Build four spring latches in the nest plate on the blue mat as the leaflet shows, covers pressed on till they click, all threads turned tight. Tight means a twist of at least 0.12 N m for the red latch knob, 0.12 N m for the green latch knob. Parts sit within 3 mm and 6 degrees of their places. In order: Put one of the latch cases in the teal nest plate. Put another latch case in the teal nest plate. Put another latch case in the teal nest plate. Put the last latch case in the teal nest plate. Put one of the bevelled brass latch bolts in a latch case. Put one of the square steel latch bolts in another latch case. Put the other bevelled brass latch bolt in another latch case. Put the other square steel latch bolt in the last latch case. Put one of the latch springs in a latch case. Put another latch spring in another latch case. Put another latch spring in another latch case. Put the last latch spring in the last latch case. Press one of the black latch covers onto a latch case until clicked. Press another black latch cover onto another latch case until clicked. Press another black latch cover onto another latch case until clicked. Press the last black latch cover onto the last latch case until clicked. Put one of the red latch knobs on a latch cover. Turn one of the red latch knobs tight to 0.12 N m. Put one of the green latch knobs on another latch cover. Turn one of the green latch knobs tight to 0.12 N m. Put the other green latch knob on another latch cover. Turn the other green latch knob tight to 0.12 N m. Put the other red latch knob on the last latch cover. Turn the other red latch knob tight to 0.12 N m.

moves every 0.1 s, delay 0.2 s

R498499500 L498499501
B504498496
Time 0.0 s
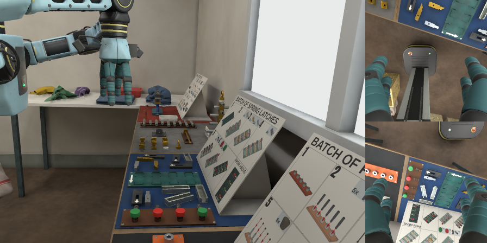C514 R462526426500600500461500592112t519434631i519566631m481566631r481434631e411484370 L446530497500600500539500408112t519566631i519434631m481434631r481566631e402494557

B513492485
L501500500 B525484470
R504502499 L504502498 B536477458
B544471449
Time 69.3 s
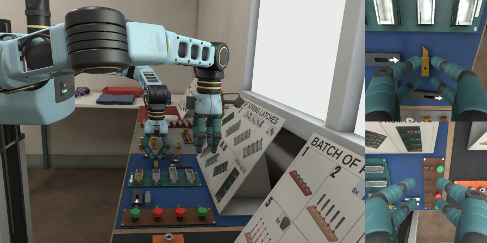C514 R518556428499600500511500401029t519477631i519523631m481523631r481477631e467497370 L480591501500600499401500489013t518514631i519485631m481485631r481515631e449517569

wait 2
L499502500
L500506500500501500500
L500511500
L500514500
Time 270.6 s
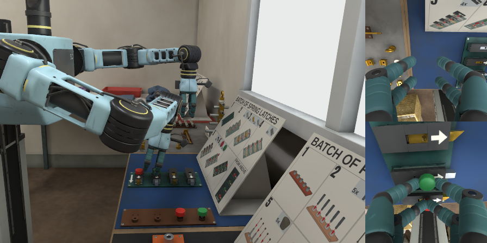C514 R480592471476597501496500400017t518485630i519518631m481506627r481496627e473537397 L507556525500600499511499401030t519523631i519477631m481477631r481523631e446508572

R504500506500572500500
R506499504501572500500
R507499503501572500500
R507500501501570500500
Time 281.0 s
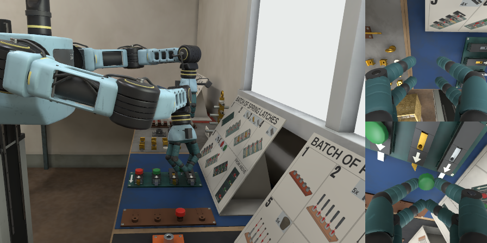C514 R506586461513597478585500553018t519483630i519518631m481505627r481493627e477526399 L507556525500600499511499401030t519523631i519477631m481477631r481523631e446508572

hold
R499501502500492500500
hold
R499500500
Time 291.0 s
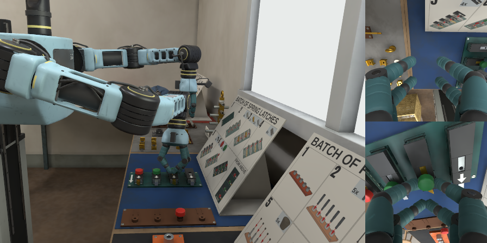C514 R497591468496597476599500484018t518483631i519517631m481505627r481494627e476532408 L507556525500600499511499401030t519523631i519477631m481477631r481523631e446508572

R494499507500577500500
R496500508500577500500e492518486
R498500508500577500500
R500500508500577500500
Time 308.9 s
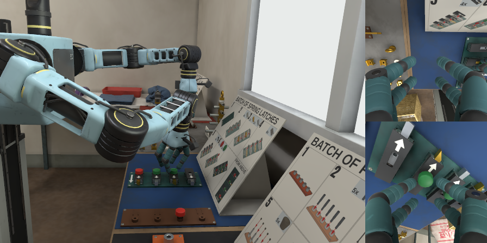C514 R495589474482597515435500424028t518478631i519522631m481521631r481479631e471542396 L507556525500600500511499401030t519523631i519477631m481477631r481523631e446508572

R499499490500424500500
R501499490500424500500
R502499491500424500500
R504499491500424500500
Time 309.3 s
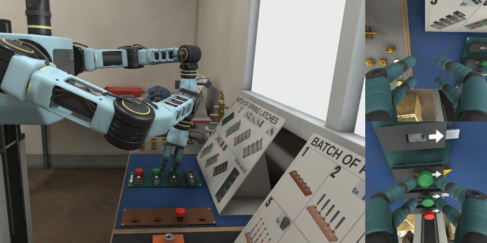C514 R494589471476597496515500401028t518478631i519522631m481522631r481478631e474537403 L507556525500600499511499401030t519523631i519477631m481477631r481523631e446508572

R506499493500424500500
R507499494499424500500
R508500496499424500500
R509501498499423500500
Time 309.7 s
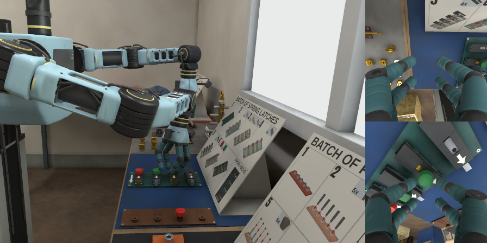C514 R496589468488597480585500447028t518478631i519522631m481522631r481478631e476532407 L507556525500600499511499401030t519523631i519477631m481477631r481523631e446508572

R509503500500424500500
R508505502500425500500
R506505503500433500500
R505504503499444500500e501495490
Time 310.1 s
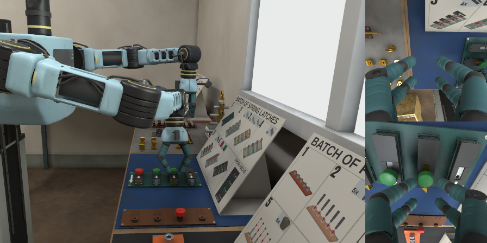C514 R499590468508597477595499530028t518478631i519522631m481522631r481478631e477528407 L507556525500600499511499401030t519523631i519477631m481477631r481523631e446508572

R502503502499463500500
hold
hold
hold
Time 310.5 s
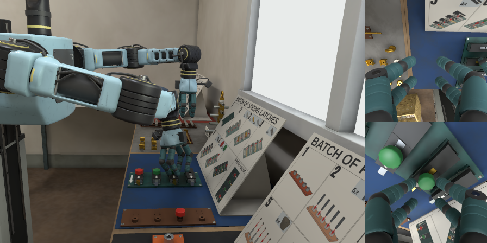C514 R501592469519597485563500578028t518478631i519522631m481522631r481478631e477525403 L507556525500600499511499401030t519523631i519477631m481477631r481523631e446508572

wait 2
Rt500505500i500490500m500495500r500510500
hold
R500499499500501500500t500505500m500495500r500505500
R499500499500504500500t501500500i500503500m500495500r500504500
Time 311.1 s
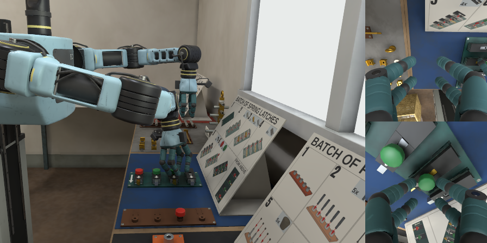C514 R501592469520597485560500580026t518479631i519521631m481522631r481479631e477525403 L507556525500600499511499401030t519523631i519477631m481477631r481523631e446508572

R498500497500514500500m500495500
R497500496501527500500t500507498i500490497m500493498r500508498
R495500496501544500500t500518493i500472488m500478489r500523489
R493500496500558500500t500527486i500459476m500466478r500534477
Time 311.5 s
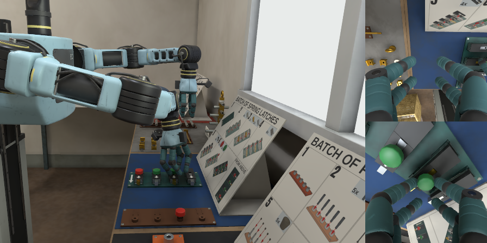C514 R501592469519597485562500578022t519481632i519519632m481516631r481486631e477525403 L507556525500600499511499401030t519523631i519477631m481477631r481523631e446508572

R491500496500566500500t500529484i500458472m500467476r500532475
R490499498500570500500t500529484i500458472m500470478r500529477
R490499499500571500500r500528478
R490499501500571500500t500528485e495516504
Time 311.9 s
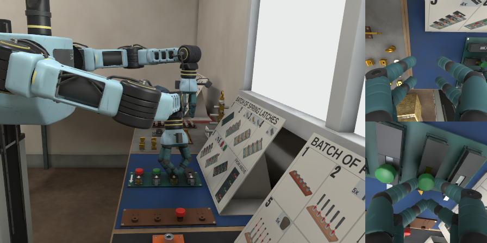C514 R499592468507597477596500530017t519484630i519517631m481506627r481497627e477528406 L507556525500600499511499401030t519523631i519477631m481477631r481523631e446508572

R491500502499571500500
R491500504500572500500
R493500505500572499500
R494500506500572500500
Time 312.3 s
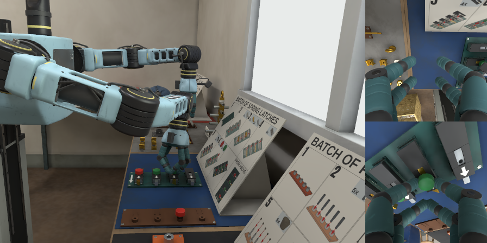C514 R496592468488597479588500452017t519484630i519517631m481506627r481497627e475533408 L507556525500600499511499401030t519523631i519477631m481477631r481523631e446508572

R496500507500571500500
R498499507500571500500
R500499507500571500500
R502500507500572500500e491517482
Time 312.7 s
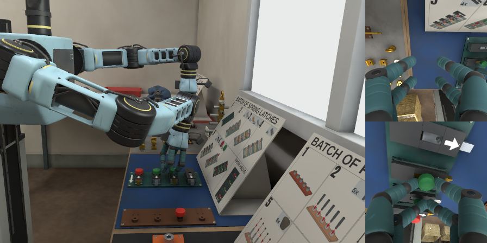C514 R494592471477597494525500403017t519484630i519517631m481506627r481497627e474537405 L507556525500600499511499401030t519523631i519477631m481477631r481523631e446508572

R504500507500572500500e490517482
R505500506501572500500e489517483
R506500505501572500500
R507500503501572500500
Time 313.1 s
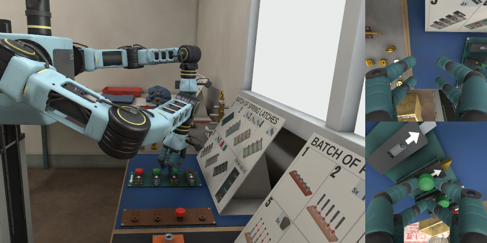C514 R494592474480597512448500415017t519484630i519517631m481506627r481497627e471542399 L507556525500600499511499401030t519523631i519477631m481477631r481523631e446508572

R508500501501572500500
R508499500501570500500
R507499498501563500500
R505499497501554500500i499457471
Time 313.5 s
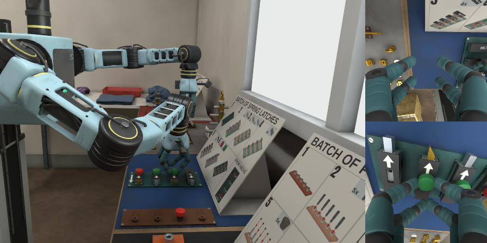C514 R497592476495597523402500479017t518484630i519517631m481506627r481497627e468547394 L507556525500600499511499401030t519523631i519477631m481477631r481523631e446508572

R504499497501545500500
R503500497500538500500
R502500497500531500500t500526487i499460474m500474481r500526481
R502500497500527500500t501521490i499465480m500479487r500521486
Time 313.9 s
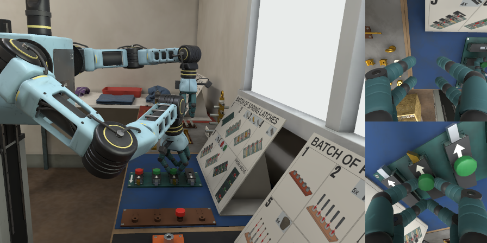C514 R500592476510597522410500543017t518484630i519517631m481506627r481497627e465550393 L507556525500600499511499401030t519523631i519477631m481477631r481523631e446508572

R501500497500523500500t501524488i499462476m500475483r500524483
R501499497500521500500t501527486i499459473m500472480r500527480
R500499497500516500500i499457471m500471479r500528478
R500500498500512500500i499457471
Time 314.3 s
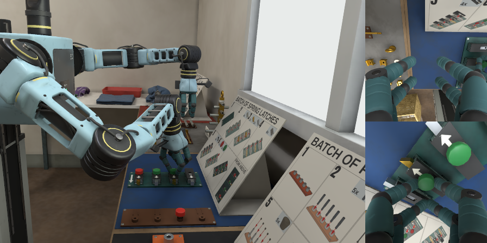C514 R501592475517597518428500570017t518484630i519517631m481506628r481496627e464552395 L507556525500600499511499401030t519523631i519477631m481477631r481523631e446508572

R499499500500495500500i499457471
Rt502528485i499458471
Ri499458471
Ri499458471
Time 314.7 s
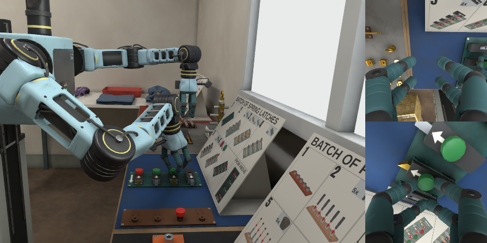C514 R501592474518597516437499578017t517484630i519517631m481506627r481497627e464553395 L507556525500600499511499401030t519523631i519477631m481477631r481523631e446508572

Ri498458471
R499500498500502500500i498458471
R499500498500505500500i498458471
R499500498500506500500i498457470
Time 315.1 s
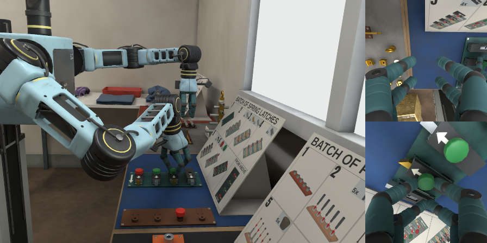C514 R501592475517597517432499573017t519484630i519517631m481506627r481497627e464552395 L507556525500600499511499401030t519523631i519477631m481477631r481523631e446508572

Ri498457470
Ri498458470
Ri498458470
Ri498458470
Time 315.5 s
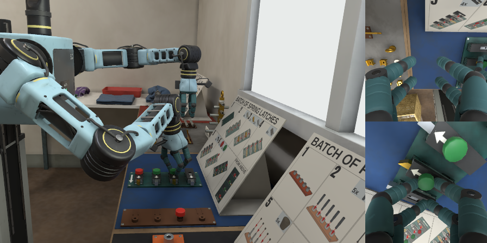C514 R501592475518597516435499576017t518484630i519517631m481506627r481497627e464552395 L507556525500600499511499401030t519523631i519477631m481477631r481523631e446508572

Ri498458471
Rt501521490i498466480m500477485r500522484
Rt500508498i499487496m500492496r500508496
R499499499t500499500i500501500m500501500r500499500
Rt500497500i500503500m500503500r500497500
Rt500495499i500505499m500505500r500495500
Rt501494500i500506500m500510502r500487502
Ri500505500m500511503r500486503
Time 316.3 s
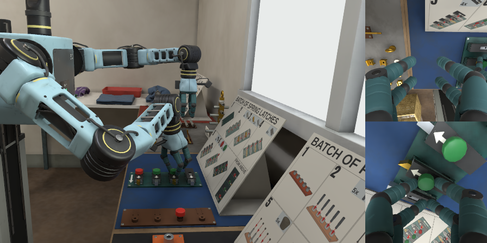C514 R501592474518597516436499577023t518481631i519520631m481509628r481494628e464552395 L507556525500600499511499401030t519523631i519477631m481477631r481523631e446508572

Rt501499501i500502500m500510503r500487503
Rm500507502
Rt500501500i500499500
Rm500503500r500497500
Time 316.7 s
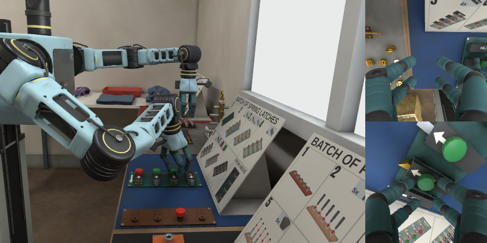C514 R501592474518597516436499577032t519476631i519524631m481519631r481481630e464552395 L507556525500600499511499401030t519523631i519477631m481477631r481523631e446508572

hold
R499498499r500499500
R499495499
R499490497500498500500
R499486492500491500500
R499483483500482499500
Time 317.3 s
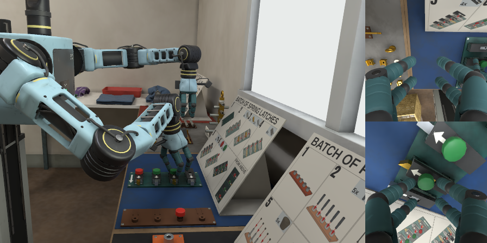C514 R501591474518597516436499577030t519477631i519523631m481523631r481477631e464552395 L507556525500600499511499401030t519523631i519477631m481477631r481523631e446508572

R499485472500469500500
R500487461500457500500
R500490453500447500500
R500491447500441500500
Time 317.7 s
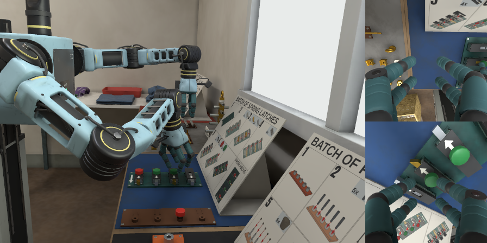C514 R501587471517597518427500569030t519477631i519523631m481523631r481477631e465550390 L507556525500600499511499401030t519523631i519477631m481477631r481523631e446508572

R500492445500437500500
R501493444500436500500
R500496443500435500500
R500500443500435501500
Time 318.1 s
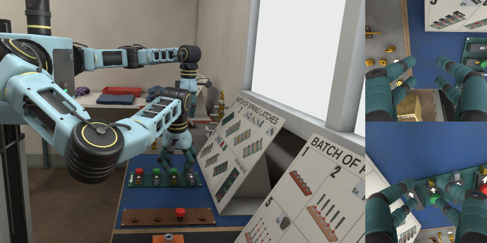C514 R501584457504597524401500517030t519477631i519523631m481523631r481477631e462544375 L507556525500600499511499401030t519523631i519477631m481477631r481523631e446508572

R500503444500435501500
R500505445500435501500
R499506449500435500500
R499506453500436500500
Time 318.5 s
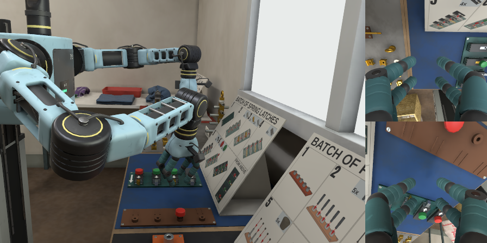C514 R501584436485597519421500439030t519477631i519523631m481523631r481477631e460538367 L507556525500600499511499401030t519523631i519477631m481477631r481523631e446508572

R499506460500439500500
R499505467499443500500
R499505476499452500500
R499505485499463500500
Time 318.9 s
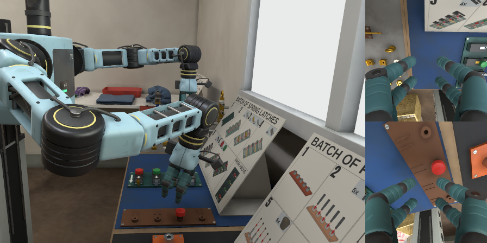C514 R500586420476597505480501402030t519477631i519523631m481523631r481477631e458535363 L507556525500600499511499401030t519523631i519477631m481477631r481523631e446508572

R499504492500477500500
R499502497500488500500
hold
hold
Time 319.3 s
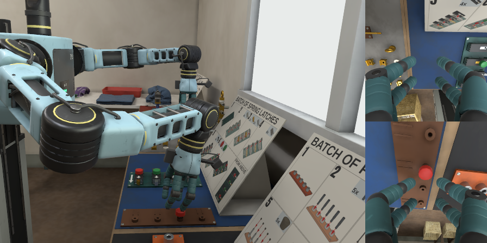C514 R500588413476597494524500403030t519477631i519523631m481523631r481477631e458534363 L507556525500600500511499401030t519523631i519477631m481477631r481523631e446508572

hold
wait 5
R499502501
R499506501
R499511501
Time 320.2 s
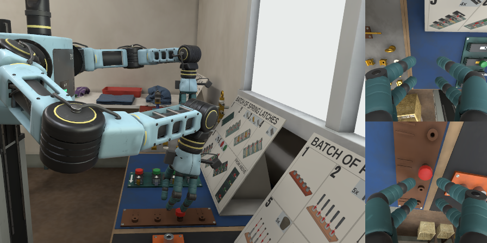C514 R500588413477597493530500405030t519477631i519523631m481523631r481477631e459534363 L507556525500600500511499401030t519523631i519477631m481477631r481523631e446508572

R499514501
R499513500
R499510500500500500500
R499506500
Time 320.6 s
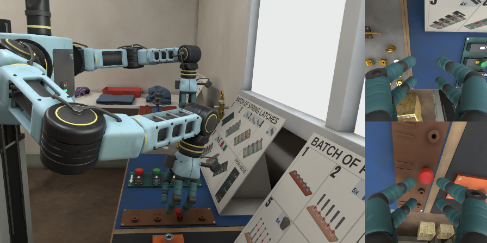C514 R500591413477597493530500405030t519477631i519523631m481523631r481477631e459535363 L507556525500600500511499401030t519523631i519477631m481477631r481523631e446508572

hold
hold
hold
hold
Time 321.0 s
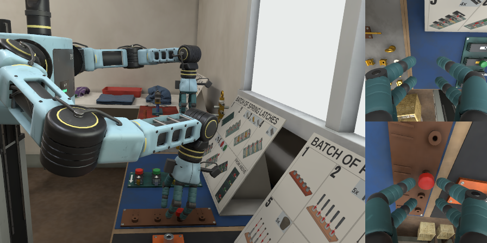C514 R500594413476597493530500405030t519477631i519523631m481523631r481477631e458535364 L507556525500600500511499401030t519523631i519477631m481477631r481523631e446508572

Rt500505500i500495500m500496500r500504500
hold
Ri500495500m500496500r500504500
Rt500505500i500495500m500496500r500504500
Rt499500500i500499500m500496500r500504500
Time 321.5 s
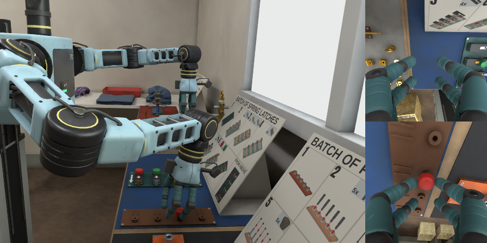C514 R500594413476597493530500405024t519480631i519520631m481521631r481479631e458535364 L507556525500600499511499401030t519523631i519477631m481477631r481523631e446508572

Rt500503499i500495498m500497499r500503499
Rt500507497i500487495m500490496r500510496
Rt500512495i500481492m500484493r500516493
R499496500t500513495i500480492m500485493r500515493
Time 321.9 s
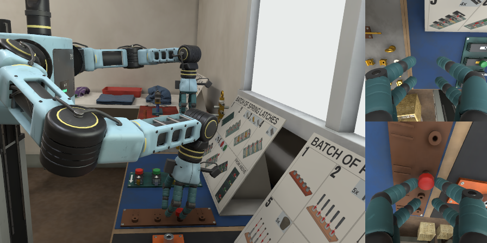C514 R500594413476597493530500405021t518481631i519519631m481517631r481483631e458535364 L507556525500600499511499401030t519523631i519477631m481477631r481523631e446508572

R499491501t500513495i500480492m500489495
R501485506500496500500m500493498r500506498
R504481516500488500500m500494498
R508481529500476500500e522493525
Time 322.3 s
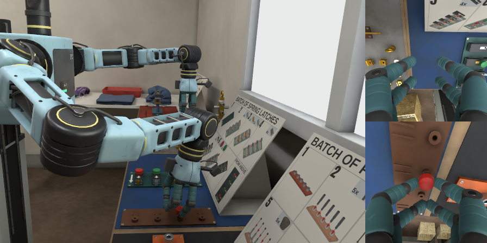C514 R500593413476597493530500405018t518483630i519518631m481506626r481494626e458535363 L507556525500600500511499401030t519523631i519477631m481477631r481523631e446508572

R512484542500463500500e529490537
R514487553500452500500e534482547
R517488561500444500500e533482555
R518491565500440499500e529484560
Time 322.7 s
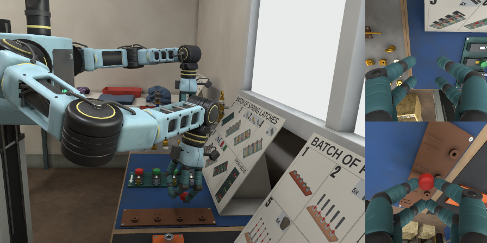C514 R503587423479597486556500417018t518483630i519518631m481506627r481494627e464533370 L507556525500600500511500401030t519523631i519477631m481477631r481523631e446508572

R518496567500438499500
R518501565500437499500
R517505561500437499500
R514506554501438499500
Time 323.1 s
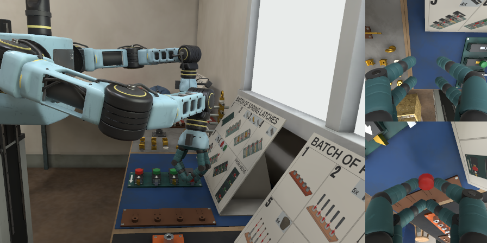C514 R509585441490597477593501462018t518483630i519518631m481506627r481494627e474528388 L507556525500600500511500401030t519523631i519477631m481477631r481523631e446508572

R512506545501441499500
R509505535501448499500
R507504526501458499500
R504503517501471499500
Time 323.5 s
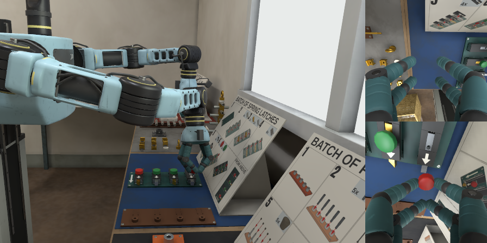C514 R515587459507597476595501530018t518483630i519518631m481506627r481494627e477525404 L507556525500600499511499401030t519523631i519477631m481477631r481523631e446508572

R502501508501484499500
R500500503
R499499500501497500500
R499500499501499500500
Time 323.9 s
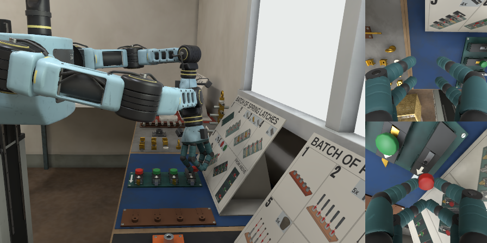C514 R518588467516597481576500565018t518483630i519518631m481506627r481494627e478525408 L507556525500600499511499401030t519523631i519477631m481477631r481523631e446508572

hold
R499500500
R496500502
R492500505
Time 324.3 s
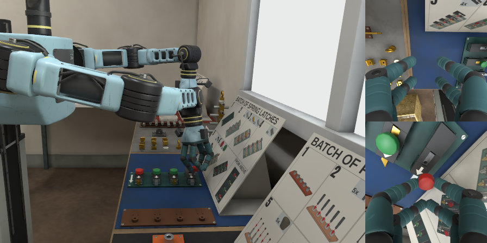C514 R518588467516597481575500566018t518483630i519518631m481506627r481494627e478525407 L507556525500600499511499401030t519523631i519477631m481477631r481523631e446508572

R490501507
R491502507
R494503505
R496504502
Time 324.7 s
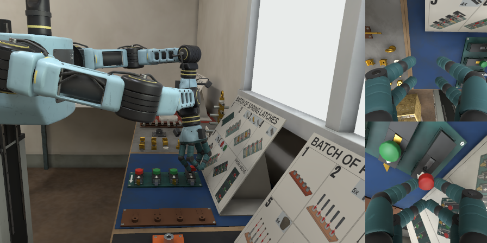C514 R516588469517597482575500566018t518483630i519518631m481506627r481494627e478525408 L507556525500600499511499401030t519523631i519477631m481477631r481523631e446508572

R498504500
R498504500
R499504500
R499504499
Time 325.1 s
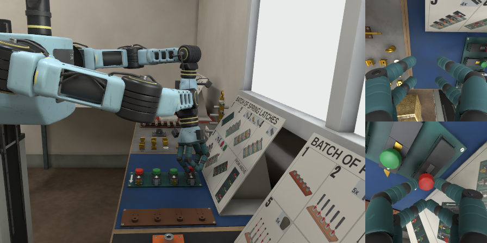C514 R515590470516597482575500566018t518483630i519518631m481506627r481494627e477525409 L507556525500600499511499401030t519523631i519477631m481477631r481523631e446508572

hold
hold
Rt500512496i499479492
hold
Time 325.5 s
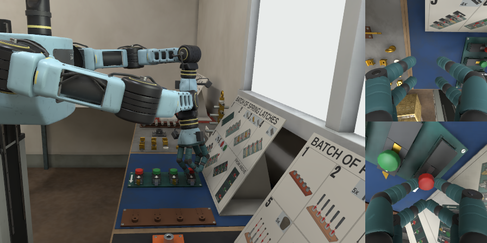C514 R515591470516597482575500566018t518483630i519518631m481506627r481494627e477526409 L507556525500600499511499401030t519523631i519477631m481477631r481523631e446508572

hold
Ri499480492
Ri499480492
R499500498i499480492
Ri499480492
Ri499480492
R499500498i499480491
Ri499480491
Ri499480491
Ri499480491
R499500498500507500500t500514495i499477490m500492496r500509496
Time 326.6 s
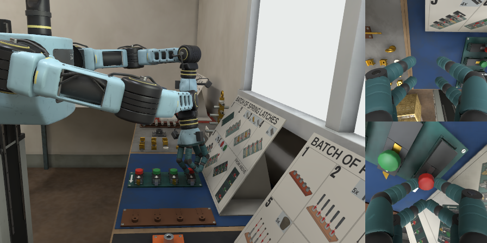C514 R515591470516597482575500566018t518483630i519517631m481506627r481494627e477526409 L507556525500600499511499401030t519523631i519477631m481477631r481523631e446508572

R497500497500521500500i499477490m500491496
R495500496500538500500i499476490
R493500496500555500500i499477490
R492500496500566500500i499476489m500491495r500509495
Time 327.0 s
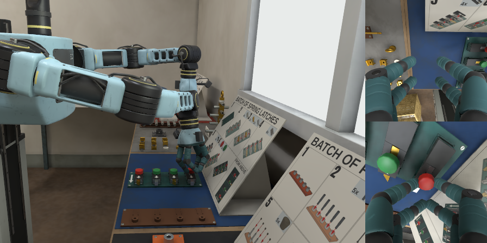C514 R514591470515597481580500560018t518483630i519517631m481506627r481494627e477526410 L507556525500600499511499401030t519523631i519477631m481477631r481523631e446508572

R491500498500572500500i498476489e495512517
R490500500500574500500i498477490
R490500501500575500500i498477489
R491500503500576500500i498477489
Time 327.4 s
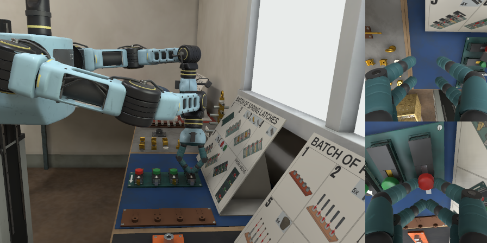C514 R512591469497597476599500486018t518483630i519517631m481506627r481494627e476529415 L507556525500600499511499401030t519523631i519477631m481477631r481523631e446508572

R492500505500576500500i498477490
R494500506500576500500i498477490
R496500507500575500500i498477490
R498500507500575500500i498477490
